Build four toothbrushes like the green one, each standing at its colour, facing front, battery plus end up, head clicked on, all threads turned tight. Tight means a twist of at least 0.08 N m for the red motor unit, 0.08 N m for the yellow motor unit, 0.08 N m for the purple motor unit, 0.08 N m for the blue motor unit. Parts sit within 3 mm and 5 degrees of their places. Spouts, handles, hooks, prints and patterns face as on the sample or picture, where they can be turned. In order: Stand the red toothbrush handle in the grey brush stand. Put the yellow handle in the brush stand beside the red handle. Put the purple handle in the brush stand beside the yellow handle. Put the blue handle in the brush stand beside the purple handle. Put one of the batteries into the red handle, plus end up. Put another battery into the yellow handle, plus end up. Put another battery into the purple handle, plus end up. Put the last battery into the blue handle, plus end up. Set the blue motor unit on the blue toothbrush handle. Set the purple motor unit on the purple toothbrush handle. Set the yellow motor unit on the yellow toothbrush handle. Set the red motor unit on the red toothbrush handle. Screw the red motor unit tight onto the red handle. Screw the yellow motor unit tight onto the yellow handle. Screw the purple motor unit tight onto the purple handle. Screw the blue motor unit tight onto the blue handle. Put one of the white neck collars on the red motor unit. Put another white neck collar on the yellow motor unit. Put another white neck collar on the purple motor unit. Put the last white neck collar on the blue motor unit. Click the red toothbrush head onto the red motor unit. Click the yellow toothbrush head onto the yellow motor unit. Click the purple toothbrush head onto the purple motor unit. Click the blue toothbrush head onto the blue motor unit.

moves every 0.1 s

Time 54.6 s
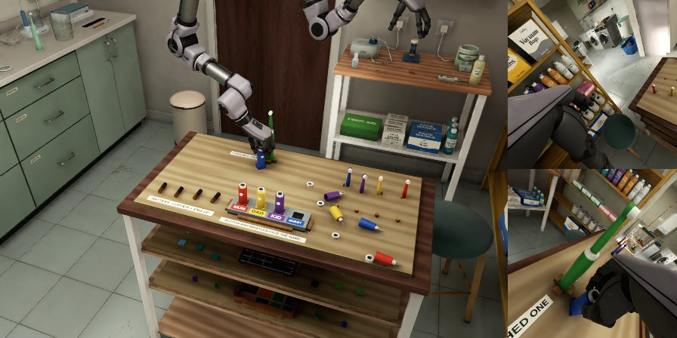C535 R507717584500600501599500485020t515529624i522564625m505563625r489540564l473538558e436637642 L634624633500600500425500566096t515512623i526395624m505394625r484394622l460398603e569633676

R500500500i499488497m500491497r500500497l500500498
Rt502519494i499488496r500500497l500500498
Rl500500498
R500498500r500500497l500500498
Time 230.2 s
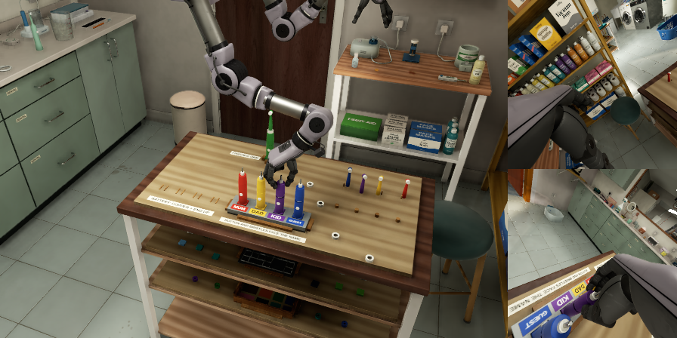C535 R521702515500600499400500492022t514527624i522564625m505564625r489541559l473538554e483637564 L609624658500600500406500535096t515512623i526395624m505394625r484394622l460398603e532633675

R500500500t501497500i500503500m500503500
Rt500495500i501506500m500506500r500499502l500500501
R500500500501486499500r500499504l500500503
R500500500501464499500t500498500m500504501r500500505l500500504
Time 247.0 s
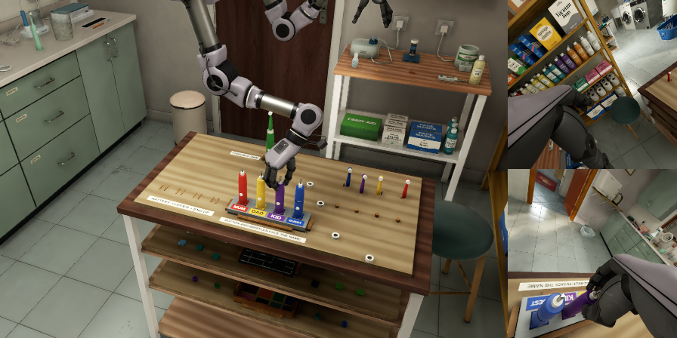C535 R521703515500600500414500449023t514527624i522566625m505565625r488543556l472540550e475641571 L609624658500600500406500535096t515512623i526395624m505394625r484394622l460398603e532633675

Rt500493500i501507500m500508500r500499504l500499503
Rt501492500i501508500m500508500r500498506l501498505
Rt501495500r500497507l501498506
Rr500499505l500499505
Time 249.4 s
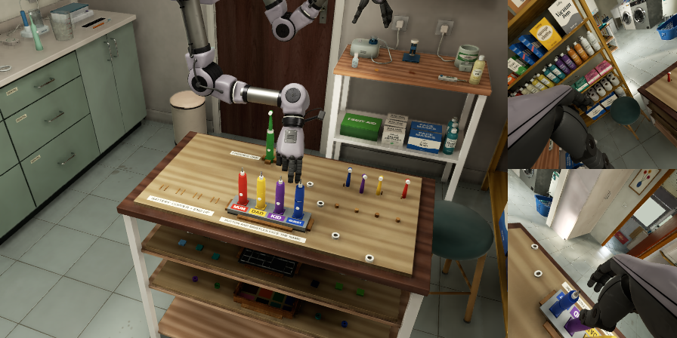C535 R531690511499600500491500400040t515519624i523574625m505574625r489540566l473537559e463644576 L609624658500600500406500535096t515512623i526395624m505394625r484394622l460398603e532633675

R507498498500481499500
R507499498500481500500
R507498498500481500500
R506498498500482500500
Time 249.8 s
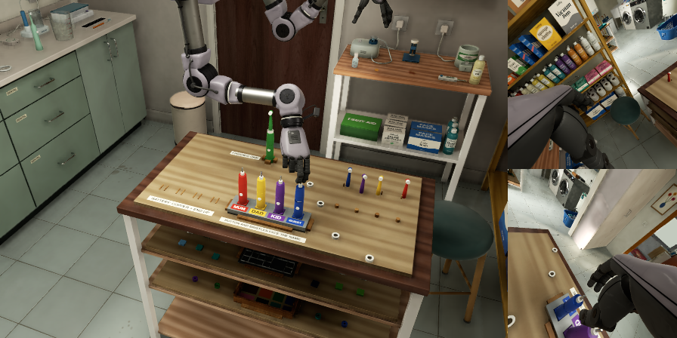C535 R534690510499600500518501402040t515519624i523574625m505574625r489540566l473537559e459644575 L609624658500600500406500535096t515512623i526395624m505394625r484394622l460398603e532633675

R505499498500482499500
R504500498500483499500
R502501499500486500500
R501501499500491500500
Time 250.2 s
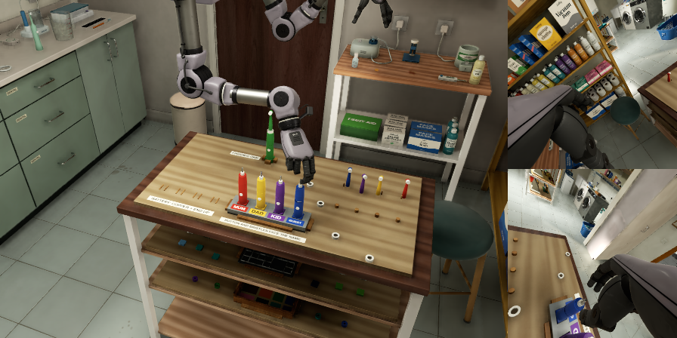C535 R535690510499600500539500408040t515519624i523574625m505574625r489540566l473537559e455644572 L609624658500600500406500535096t515512623i526395624m505394625r484394622l460398603e532633675

hold
R499500500500499500500
hold
hold
hold
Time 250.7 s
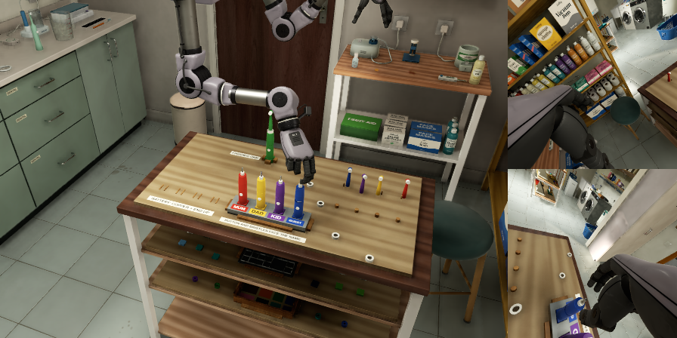C535 R535690510499600500541500409040t515519624i523574625m505574625r489540566l473537559e454644572 L609624658500600500406500535096t515512623i526395624m505394625r484394622l460398603e532633675

R500511500
R500521500t500502500i500498500m500498500
R500525501t500505500i500495500m500495500
R500521500499500499500t500508500i499492500m500492500
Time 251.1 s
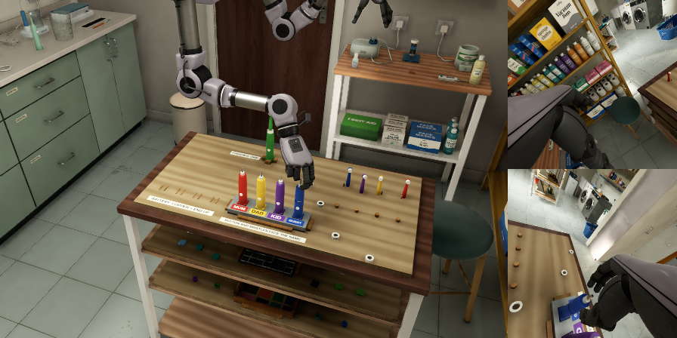C535 R535696510499600500541501409036t515521624i523572625m505572625r489540566l473537559e454644572 L609624658500600500406500535096t515512623i526395624m505394625r484394622l460398603e532633675

R500516500t500510500i499490500m500490500
R500512501t500505500i500495500m500498500
R500507500t501504499i500498499m500497499r500500499
R500504500t501508498i500496499m500496498r500500497l500500498
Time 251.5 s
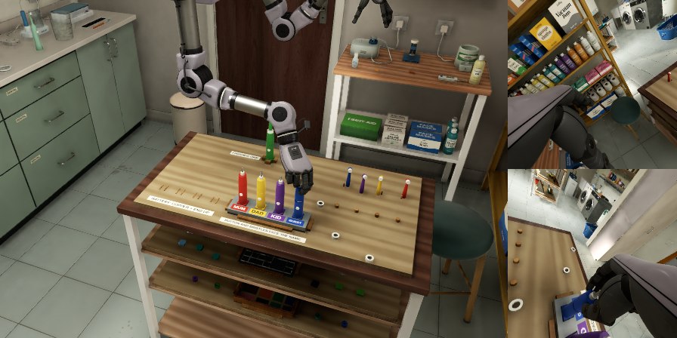C535 R535702510500600499541499409022t515529624i522565625m505565625r489540566l473537559e454644573 L609624658500600500406500535096t515512623i526395624m505394625r484394622l460398603e532633675

Rt501511497i500494498m500494498
R500501501500503500500r500500497l500500497
R500501501501520500500t501511497i500494498m500495498r500500497
R500501500501539500500l500500498
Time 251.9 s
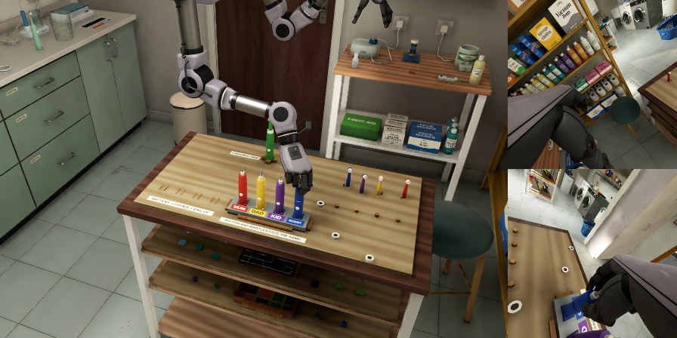C535 R535702510500600500532500405019t514530624i522564625m505564625r489540562l473537556e456644574 L608624658500600500406500535096t515512623i526395624m505394625r484394622l460398603e532633675

R501502500500550500500r500500497l500500498
R500502500500552501500l500500498
R500501500500552501500m500495499r500501497l500501498
R500501500500553501500
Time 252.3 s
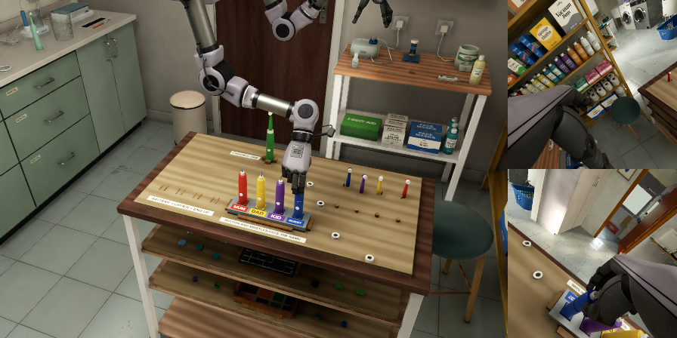C535 R535702510500600500463500407019t514530624i522564624m505564624r488541559l473537554e474641574 L609624658500600500406500535096t515512623i526395624m505394625r484394622l460398603e532633675

R500501500500553500500
R499502500501552500500t501508498i500496499m500496499r500501499l500500499
R499502500501552501500t500503500i500499500m500499500r500500501
R500501500501550501500t500499500i500501500m500501500l500500501
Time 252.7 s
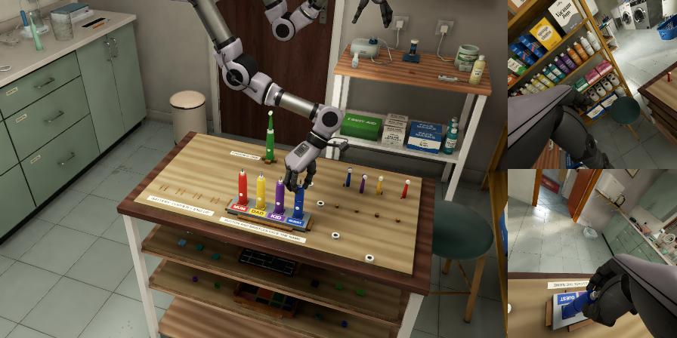C535 R535702509501600500410500457020t514529624i522564625m505564625r488542557l473538552e493632565 L609624658500600500406500535096t515512623i526395624m505394625r484394622l460398603e532633675

R499501501501532501500r500499501l500500501
Rt501499500i500501500m500501500
Ri500501500m500501500
R500500500500500500500t500497500i500503500m500503500
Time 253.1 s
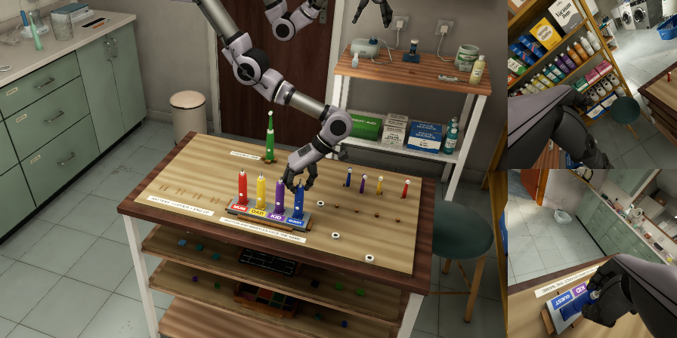C535 R535702510500600500401500483023t514528624i522566625m505566625r488541558l473538553e499627560 L609624658500600500406500535096t515512623i526395624m505394625r484394622l460398603e532633675

Rt500496500i500504500m500503500
R500500500500486500500t500497500i500502500
R500500500500464500500i500501500m500502500r500500503l500500502
R499501501500449500500t501499500i500501500m500502500r500499505l500499504
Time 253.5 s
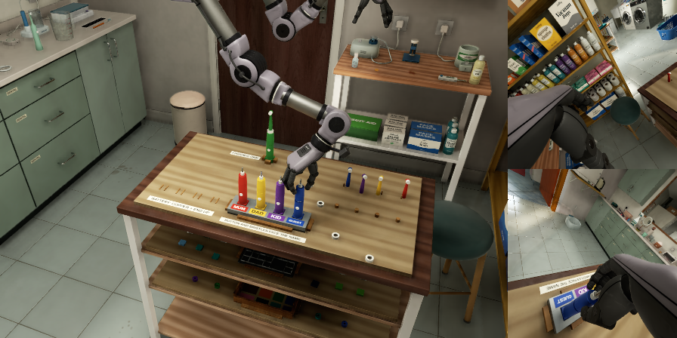C535 R535702509500600500407500463030t514524624i522569625m505569625r488541559l473538554e495631563 L609624658500600500406500535096t515512623i526395624m505394625r484394622l460398603e532633675

R499500501499443500500m500502500r500499506l500499505
R500499500499442500500t500499500
R500500500499443500500i500501500r500500503
R500500500499442499500t500499500
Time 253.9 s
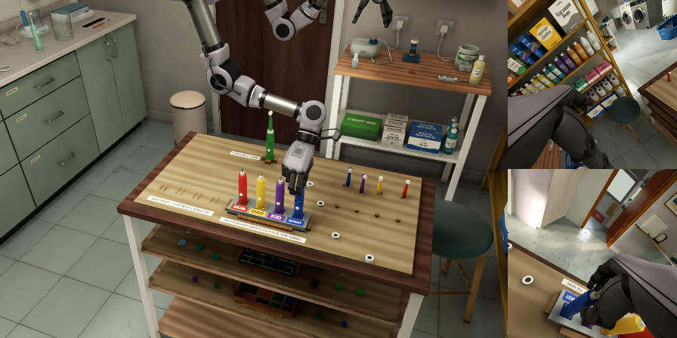C535 R535702510499600501462500408032t515524624i523570625m505571625r489540565l473537559e475641573 L609624658500600500406500535096t515512623i526395624m505394625r484394622l460398603e532633675

R499499500499442499500
R499499500499442499500l500500501
R499499500500442499500
R499499500500442499500
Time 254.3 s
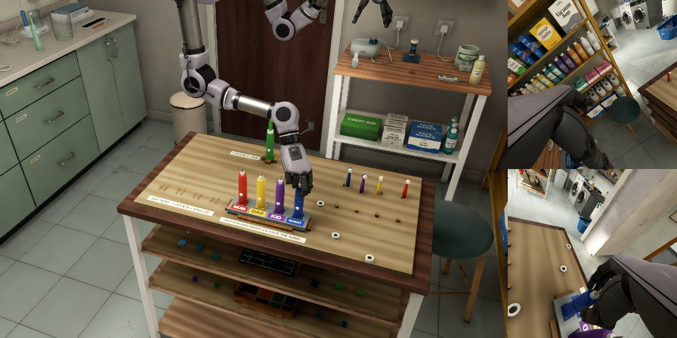C535 R535702510499600500541501409033t515523624i523571625m505571625r489540566l473537559e455644572 L609624658500600500406500535096t515512623i526395624m505394625r484394622l460398603e532633675

R500499499500443499500
R500499499500442499500
R500499499500442499500
R500499499500442499500
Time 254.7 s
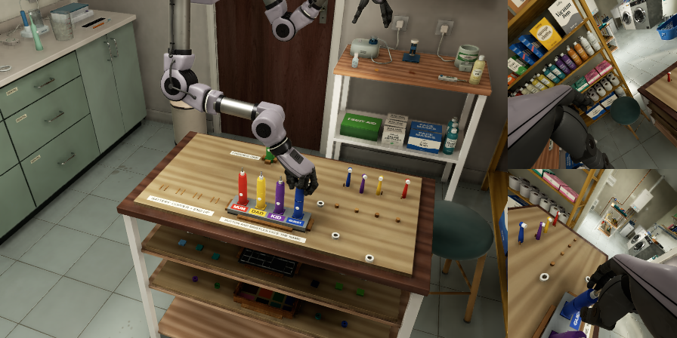C535 R535702510499600500595501467033t515523624i523571625m505571625r489540566l473537560e444641558 L609624658500600500406500535096t515512623i526395624m505394625r484394622l460398603e532633675

R501499499501443499500
R501498499501443500500
R501498499501442500500i500502500
R501498500501442500500t500503500i500498500m500497500
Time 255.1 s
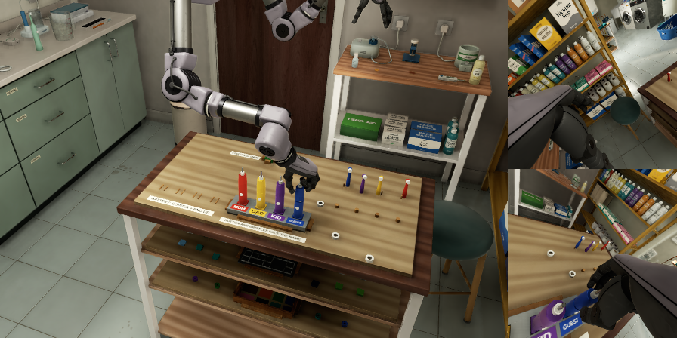C535 R535702509499600499589501546033t515523624i523571625m505571625r489540566l473537560e451634541 L609624658500600500406500535096t515512623i526395624m505394625r484394622l460398603e532633675

R501499500502442500500t500506500i499494500m500493500
R501498500502457500500t500509500i499491500m500490500
R501498501502478500500t500503500i499491500m500495500
Rt500498500i500499500
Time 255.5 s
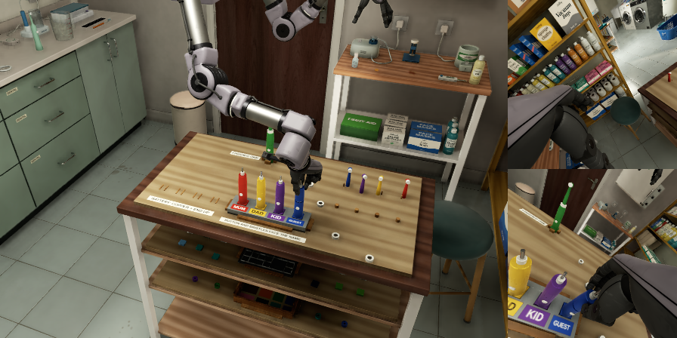C535 R535702509500600500548500588021t515528625i522564625m505563626r489540566l473537560e469630537 L609624658500600500406500535096t515512623i526395624m505394625r484394622l460398603e532633675

R500500500t501504499m500499499l500501499
Rt501511497i500500499m500497498r500500497l500500498
Rt501514496i500496499m500495498l500500497
R500500500500508500500t500511497r500500497
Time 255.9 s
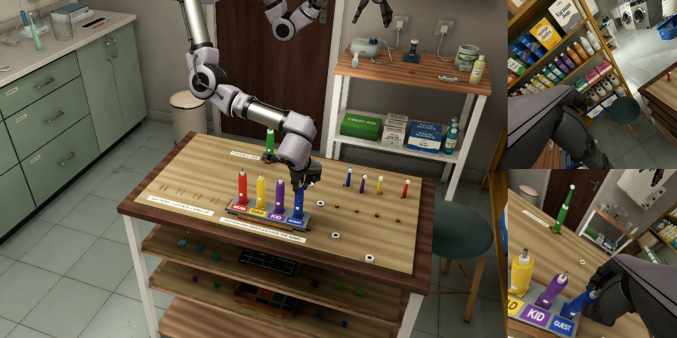C535 R535702509500600501548500588020t515530624i522565625m505563625r489540564l473537558e470630537 L609624658500600500406500535096t515512623i526395624m505394625r484394622l460398603e532633675

R500500500499529500500i500494499m500494498r500500497l500500498
R499501500499548500500m500493498r500500497l500500498
R498500501500557500500r500500497l500500498
R500500501500559499500t502511498m500494498r500501497l500500498
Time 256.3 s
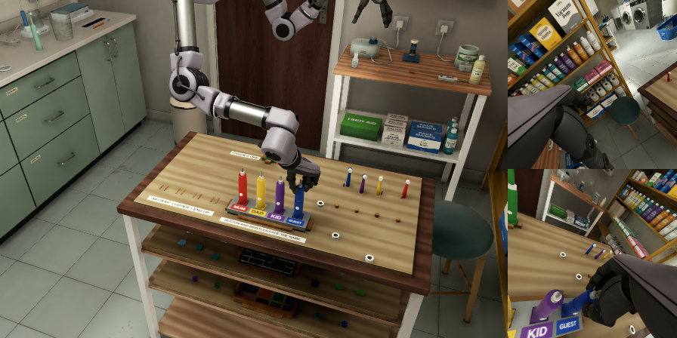C535 R535702509499600500588501548019t514530624i522565625m505563625r489540560l473537555e452634540 L609624658500600500406500535096t515512623i526395624m505394625r484394622l460398603e532633675

R500500502500558499500
R500500502500558499500t502511497r500501498l500501498
R500500501499558499500
R501500501499558499500
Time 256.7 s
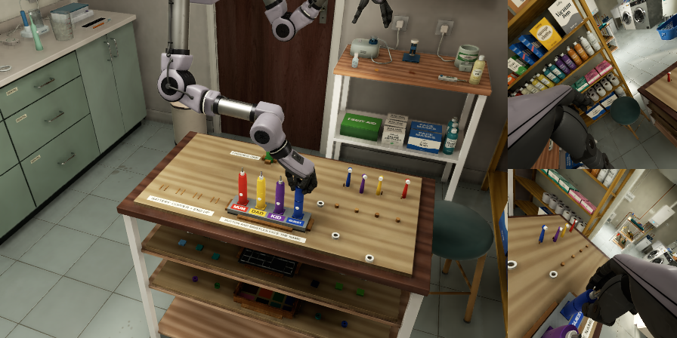C535 R535702510499600501595501470019t515530624i522565625m505563625r488541557l473538553e443640556 L609624658500600500406500535096t515512623i526395624m505394625r484394622l460398603e532633675

R501500501499558500500r500501499l500501499
R501500500499558500500
R502500500499558500500
R502500500499558501500r500501499l500501499
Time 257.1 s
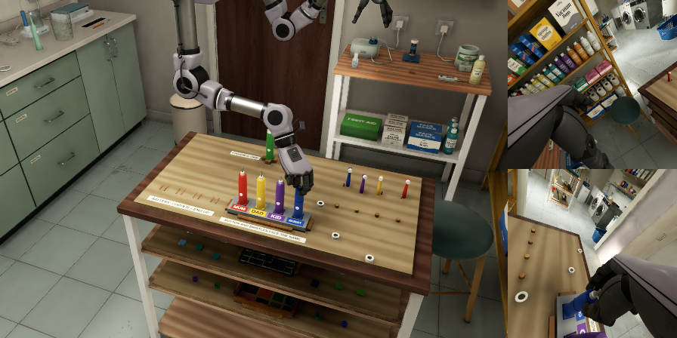C535 R535702510500600501543501410019t515530624i522565625m505563625r488542557l473539552e454644572 L609624658500600500406500535096t515512623i526395624m505394625r484394622l460398603e532633675

R502500500500559501500
R501500500500558501500
R501500500499558501500
R501500500499559501500
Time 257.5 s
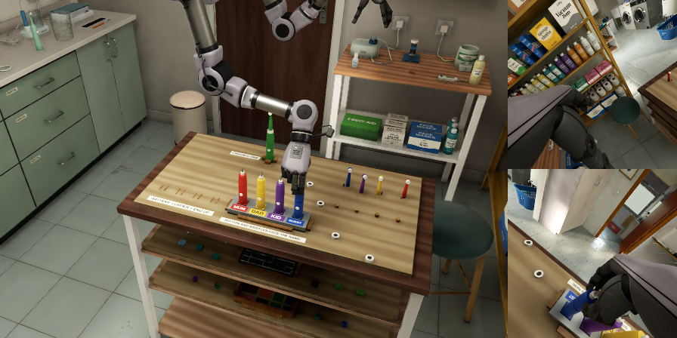C535 R535702510501600501463501407019t515530624i522565625m505563625r488543556l472540551e474641573 L609624658500600500406500535096t515512623i526395624m505394625r484394622l460398603e532633675

R501500499500558501500
R500500499501559501500t501507499i500497499m500497499
R500500499501559501500t500501500i500499500m500499500
R499500500501551501500t500499500i500501500m500501500
